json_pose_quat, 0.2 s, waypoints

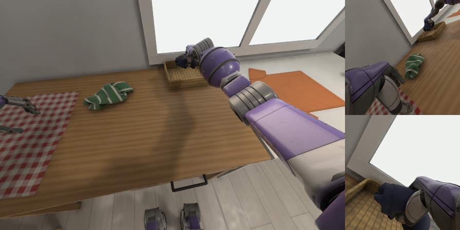R 806 -164 896, 37 0 -93, 93 0 37, 16, tips 14 27 124, 21 58 125, 4 59 125, -12 53 121. L 423 438 951, 16 -6 -98, -92 35 -18, 50, tips 15 -14 124, 21 -79 125, 4 -80 126, -13 -80 122. Base. Head -6 54. Camera 172 -7 1259, 59 -6 -81, -10 -99 0
{"right": {"position": [0.806, -0.164, 0.896], "rotation": [0.132, 0.696, 0.693, 0.132], "gripper": 0.016, "thumb": [0.014, 0.027, 0.124], "index": [0.021, 0.058, 0.125], "middle": [0.004, 0.059, 0.125], "ring": [-0.012, 0.053, 0.121]}, "left": {"position": [0.423, 0.438, 0.951], "rotation": [0.050, -0.567, 0.819, -0.073], "gripper": 0.050, "thumb": [0.015, -0.014, 0.124], "index": [0.021, -0.079, 0.125], "middle": [0.004, -0.080, 0.126], "ring": [-0.013, -0.080, 0.122]}, "base": [0.000, 0.000, 0.000], "head": [-0.105, 0.942]}

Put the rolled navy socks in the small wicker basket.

{"right": {"position": [0.794, -0.164, 0.843], "rotation": [0.133, 0.689, 0.700, 0.132], "gripper": 0.015, "thumb": [0.015, 0.029, 0.124], "index": [0.021, 0.057, 0.124], "middle": [0.004, 0.058, 0.125], "ring": [-0.012, 0.054, 0.122]}, "left": {"position": [0.423, 0.438, 0.952], "gripper": 0.051, "thumb": [0.015, -0.013, 0.124]}, "head": [-0.106, 0.942]}
